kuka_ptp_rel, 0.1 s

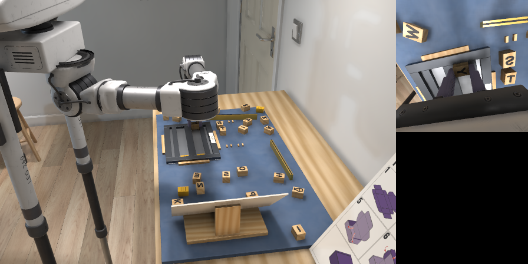R joints 14 95 -94 124 -89 84 2, 513 295 43, 0 0 -100, 96 29 0, 29. Torso joints 657. Base. Camera 744 -839 677, -16 85 -50, 98 18 -3

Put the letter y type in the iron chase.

PTP_REL {A1 -0.03, A2 -0.07, A3 -0.14, A4 -0.06, A5 -0.13, A6 -0.08, A7 -0.03}
GRIP(23.0)
